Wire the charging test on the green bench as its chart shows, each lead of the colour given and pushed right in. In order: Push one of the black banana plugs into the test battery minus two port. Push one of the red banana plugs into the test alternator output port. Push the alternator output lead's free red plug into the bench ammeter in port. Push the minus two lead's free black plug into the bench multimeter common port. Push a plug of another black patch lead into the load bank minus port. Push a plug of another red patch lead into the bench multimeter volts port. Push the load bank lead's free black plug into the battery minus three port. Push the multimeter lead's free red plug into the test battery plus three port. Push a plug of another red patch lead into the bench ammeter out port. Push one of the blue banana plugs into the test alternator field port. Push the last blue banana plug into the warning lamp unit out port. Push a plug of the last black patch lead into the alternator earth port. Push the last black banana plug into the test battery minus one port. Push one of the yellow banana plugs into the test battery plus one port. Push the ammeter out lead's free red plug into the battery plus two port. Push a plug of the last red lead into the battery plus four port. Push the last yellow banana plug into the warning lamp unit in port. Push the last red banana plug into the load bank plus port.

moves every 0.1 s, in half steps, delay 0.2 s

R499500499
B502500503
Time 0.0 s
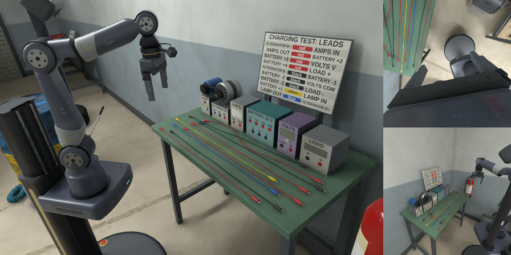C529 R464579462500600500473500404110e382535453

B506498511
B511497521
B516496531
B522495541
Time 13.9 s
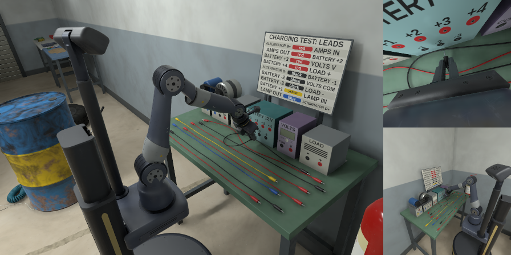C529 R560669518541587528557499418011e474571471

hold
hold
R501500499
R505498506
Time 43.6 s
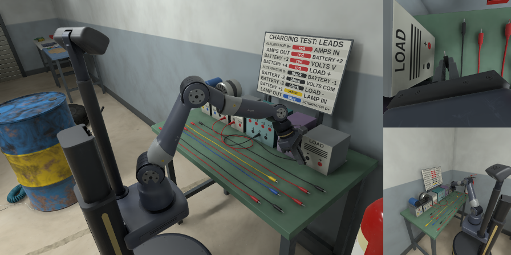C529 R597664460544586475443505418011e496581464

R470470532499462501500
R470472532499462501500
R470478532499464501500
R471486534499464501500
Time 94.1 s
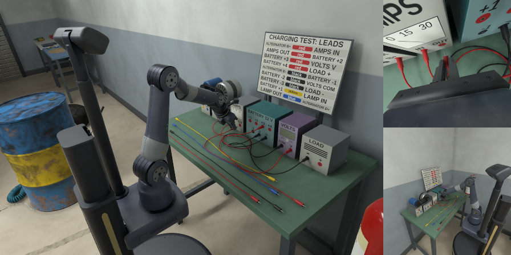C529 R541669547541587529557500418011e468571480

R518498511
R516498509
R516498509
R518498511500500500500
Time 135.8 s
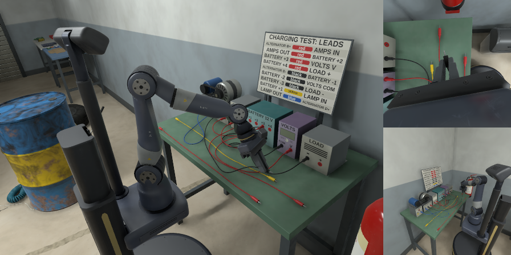C529 R553650438539587469440499420011e455565456

R494476602501462499500
R492488606501462499500
R492498609501462501500
R494500610501462501500
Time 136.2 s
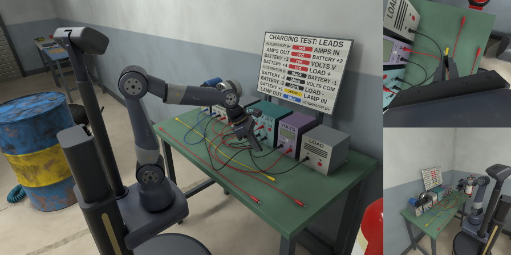C529 R552643459546587481465499406011e447565457

R492502611503462500500
R494504610503462500500
R494512607501462501500
R495522603501462501500
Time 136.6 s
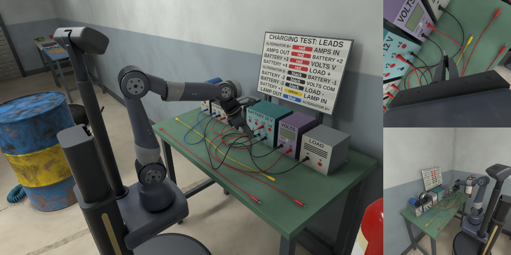C529 R550643480549587494489499401011e446565457

R498532600501462499500
R502544595501462499500
R503558591501462501500
R505566587501464501500
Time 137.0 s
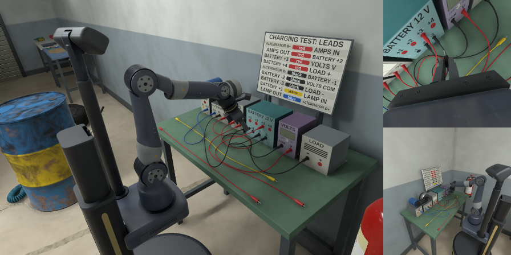C529 R549648505549587509522499402011e452565461

R510570577503464500500
R516572566501466499500
R520558541501474499500
R519540521501482501500
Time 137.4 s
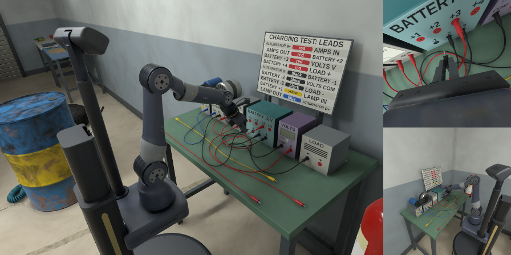C529 R550660522544587521545499411011e463568469

R511520506
R503508500500498500500
hold
hold
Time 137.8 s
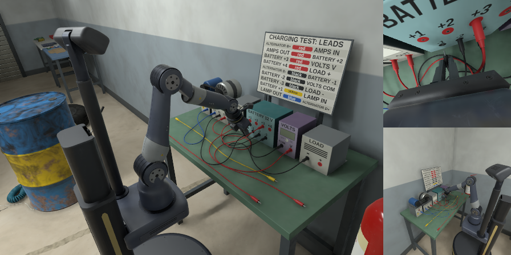C529 R554669528540587528557500418011e472571474

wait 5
R505500503501500499500
R512500508
R516500509
R518498511
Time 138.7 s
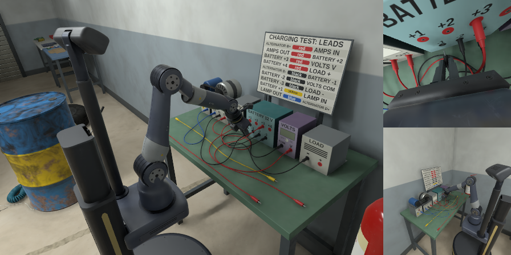C529 R554669528541587528557500418011e472571474

R518498511
R516496512500500497500
R518498511
R518498511
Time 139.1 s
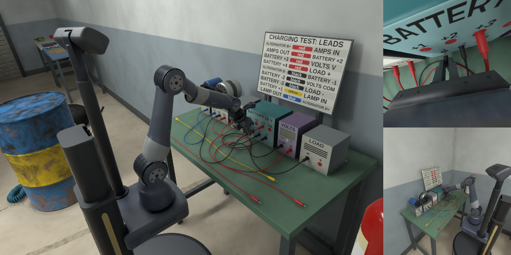C529 R558669531541587528557500418011e475572476

R516498509
R512498508
hold
hold
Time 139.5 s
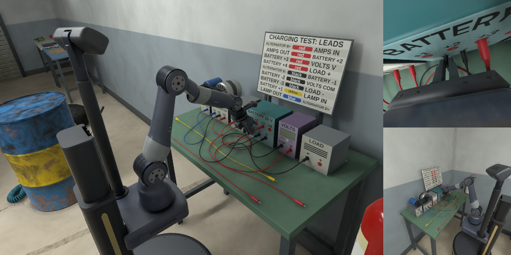C529 R560669532541587527557499418011e477573477

R504498502501500499500
R499498499501500499510
R499498499501500499508
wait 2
R497496497
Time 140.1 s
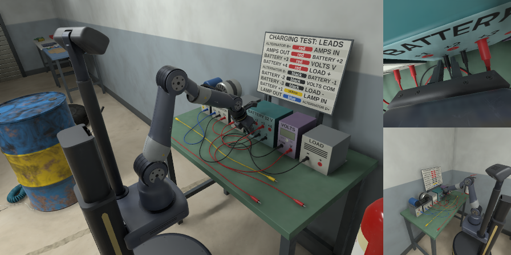C529 R560669532541587528557499418020e476573477

R491484492
R484466488500502500500
R480444475500514500500
R478428460500526500500
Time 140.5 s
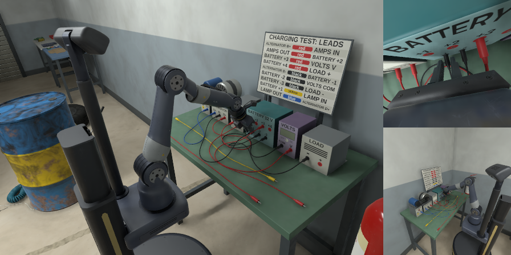C529 R558667531541587528557499418019e475572476

R489424443500532500500
R503428428500536500500
R510442418500538500500
R514454413500538500500
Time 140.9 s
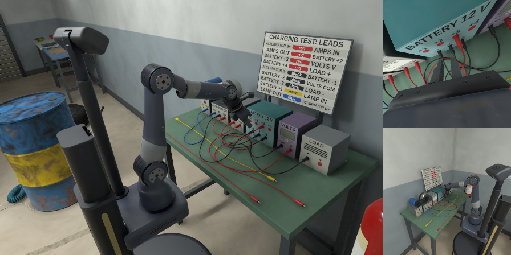C529 R555654523545587521543499410019e465568469

R512470409499538501500
R514484402499538501500
R514494399500538500500
R514500396500538500500
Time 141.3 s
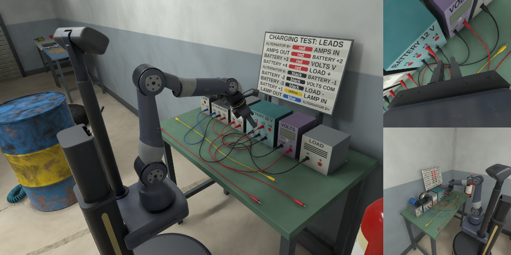C529 R558643502549587505512499401019e458566464

R513502395499538499500
R511506399499538499500
R513518403500538500500
R512532409499538501500
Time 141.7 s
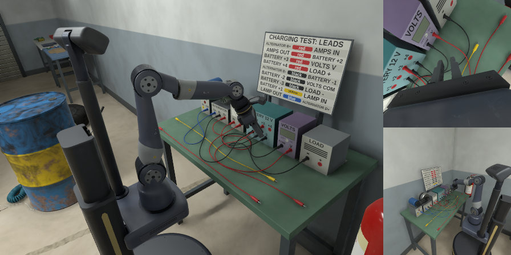C529 R561643479549587491483500401019e457566461

R512548417499538501500
R510562424499538499500
R509574438499536499500
R507576456500534500500
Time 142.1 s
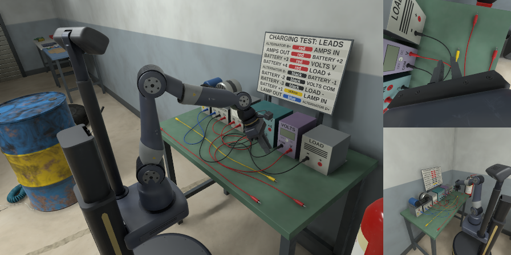C529 R564651460544587478455500411019e461566460

R503564476500526500500
R499544490500518500500
R499522499
hold
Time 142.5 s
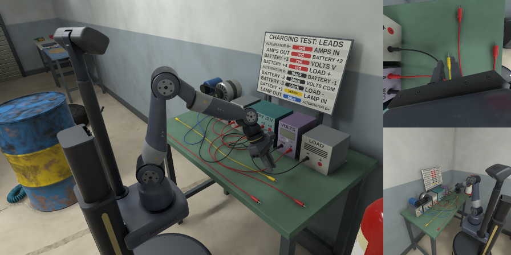C529 R565666452538587468436500423019e472569460

hold
hold
hold
R500506500499506501500
R500514500497514500500
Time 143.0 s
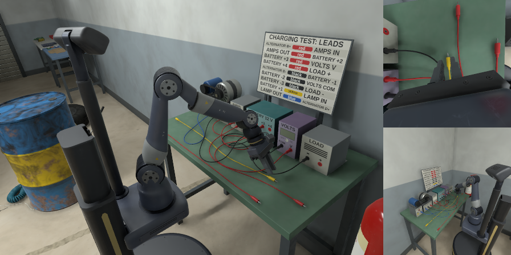C529 R565668452538587467435500424019e474570461

R501524501499520499500
R500530500500522500500
R500534500500516500500
R500534500500508500500
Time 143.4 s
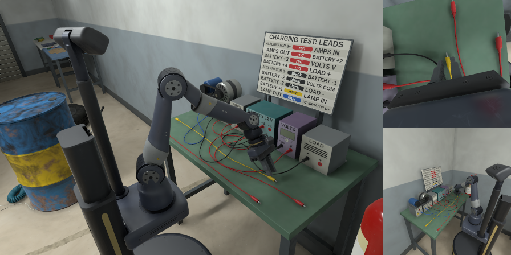C529 R565672452534586462427499432019e478571462

R497522500
R499510499
hold
hold
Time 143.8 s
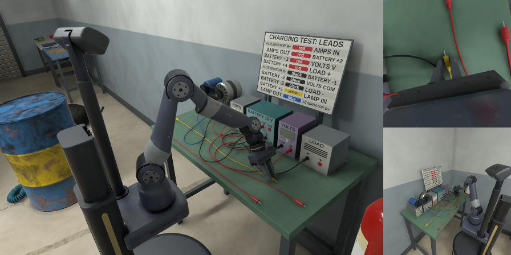C529 R565677452532586461423499436019e483574463

R499502499500500500481
hold
hold
hold
R499492499
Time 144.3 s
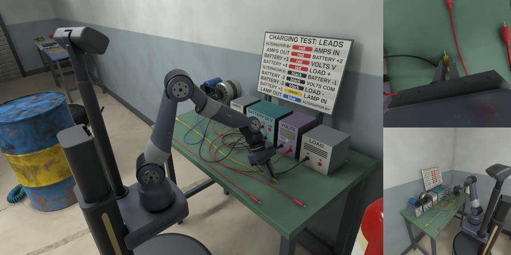C529 R566677452532586461423500436011e483574463

R499474499
R498450504500492500500
R497428511500478500500
R492416524500468500500
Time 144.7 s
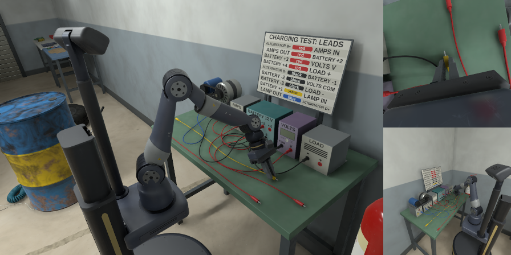C529 R565674452532586461423499436011e482573463

R488416540500464500500
R486424553500462500500
R482430558500462503500
R482440561501462501500
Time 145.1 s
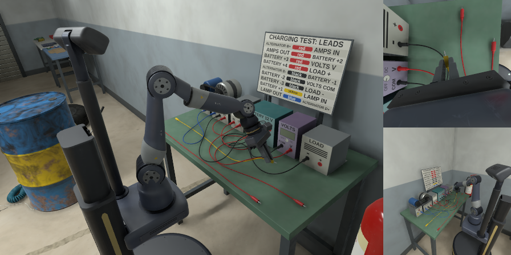C529 R563657459540586469441499419011e469568461

R482454567500462500500
R479468575500462500500
R477482582501462501500
R475490586501462501500
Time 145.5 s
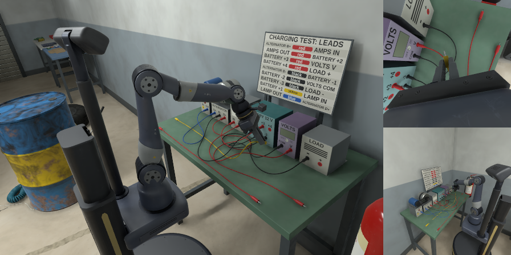C529 R559645473547586482467498406011e457566460

R475498589500462500500
R475500592500462500500
R475500589501462501500
R476504591503462500500
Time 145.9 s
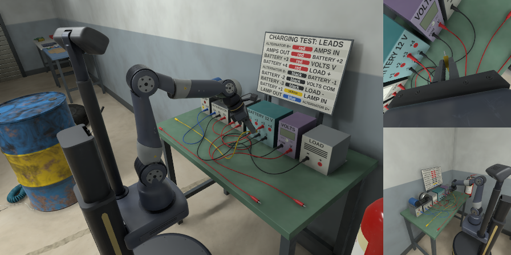C529 R554643490550586494492498400011e453565461

R479508591503462500500
R484516590501462501500
R488522589501462501500
R497532583500462500500
